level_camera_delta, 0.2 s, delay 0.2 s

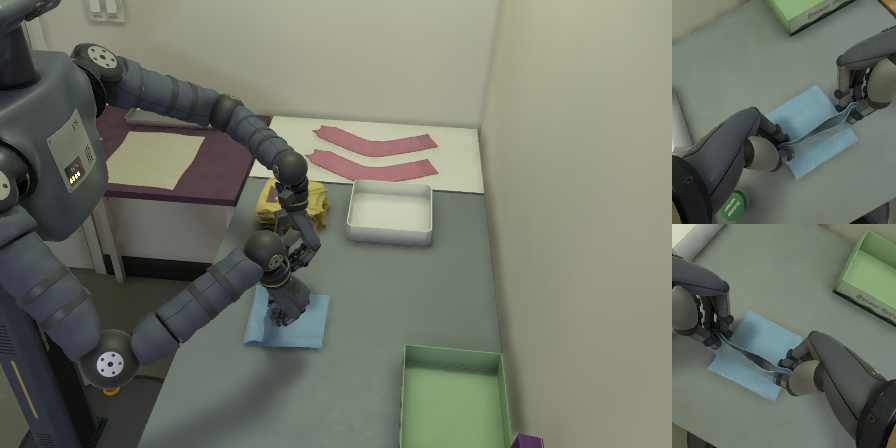R -113 943 967, -45 83 33, 87 48 -2, 0, tips 16 38 125, 21 51 126, 3 48 125, -13 47 122, -28 49 109. L -101 942 1086, -51 83 -22, -86 -48 18, 0, tips 16 -40 125, 22 -53 126, 4 -49 127, -12 -47 121, -28 -49 109. Base. Camera 1042, 1 60 80, 100 -1 0

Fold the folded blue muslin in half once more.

R526520497501501513500t502520492i499488496m501496498r500500500l500500500 L526521497502499513500t501482493i499511496m500508496r500500500l500499500 B500500500
